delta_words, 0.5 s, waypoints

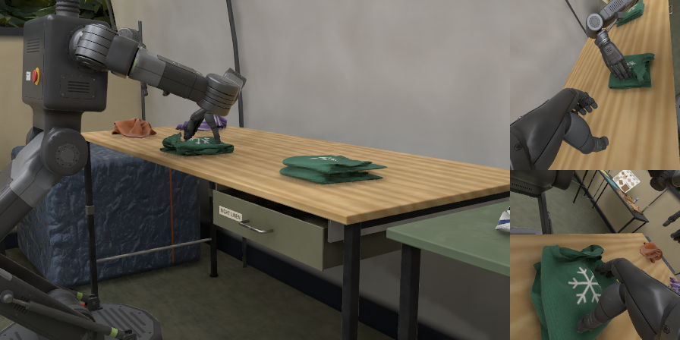R -176 247 1910, 0 100 0, -93 0 36, 96, tips 15 -12 123, 21 105 125, 4 106 125, -13 107 122, -28 104 102. L -359 94 2109, 0 100 -1, -97 0 24, 60, tips 15 -10 124, 21 -84 126, 4 -84 125, -12 -84 121, -27 -87 109. Base. Camera 1062, 0 18 98, 100 0 0

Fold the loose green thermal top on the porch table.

R down 7 away 1t500500500i500502499m500500500r500500500l500501500 L open 1t500500500i500500500m500500500r500500500 B500500500
